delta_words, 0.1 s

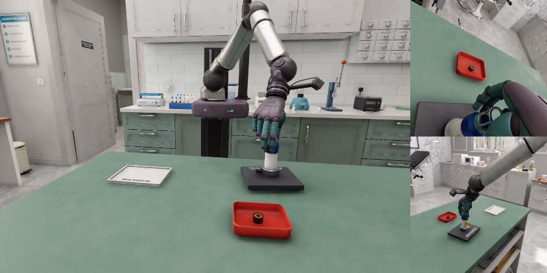R 191 177 597, 0 100 1, -53 1 -85, 45, tips 15 17 124, 24 76 125, 6 76 125, -10 40 65, -22 40 59. Camera 1131, 0 25 97, 100 -1 0

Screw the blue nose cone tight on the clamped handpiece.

R right 2 away 1 ccw 30 tipright 1 close 1t500500500i500499500m500500500r500500500l501500501
